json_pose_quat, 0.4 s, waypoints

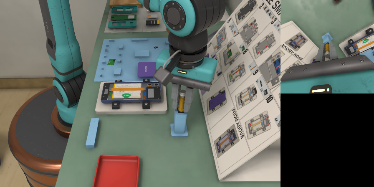R 593 -275 953, -1 1 -100, -100 3 1, 15. Camera 679 -702 1364, -30 69 -66, 93 37 -3
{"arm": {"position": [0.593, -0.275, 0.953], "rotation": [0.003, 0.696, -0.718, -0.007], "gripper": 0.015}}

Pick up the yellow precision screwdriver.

{"arm": {"position": [0.593, -0.275, 0.971], "rotation": [0.002, 0.528, -0.849, -0.009], "gripper": 0.000}}
